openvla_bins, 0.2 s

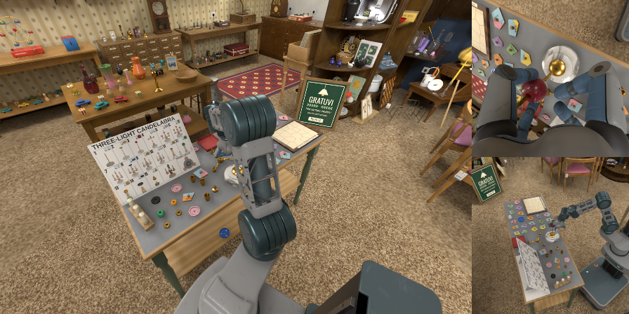R -4 -12 925, 18 46 87, -93 36 0, 45, tips 0 -43 157, 21 0 124, 0 21 124, -45 0 158. Base. Head -59 42. Camera 799, 0 -74 -68

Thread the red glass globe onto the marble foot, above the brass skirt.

129 144 143 128 128 128 48 128 128 128 128 128 128 128 128 128 128 128 128 128 128 128 128 128
